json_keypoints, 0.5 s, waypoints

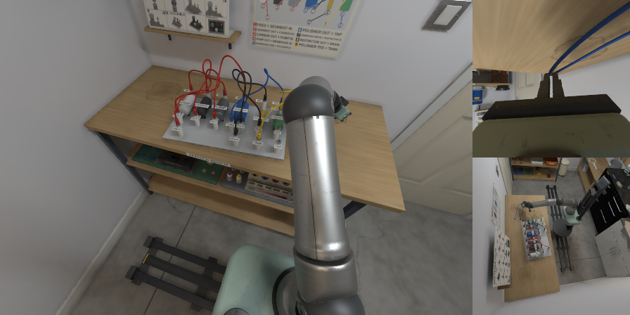R 761 -74 873, 52 -58 -62, 75 66 1, 5. Base. Camera 2 173 1421, 56 19 -80, 32 -95 0
{"arm": {"points": [698.6, -4.4, 947.6, 752.0, -82.5, 872.8, 770.9, -65.8, 873.0]}, "base": [0.0, 0.0, 0.000]}

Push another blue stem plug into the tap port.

{"arm": {"points": [630.6, -48.3, 921.6, 663.6, -136.7, 846.8, 681.5, -127.9, 846.9]}}
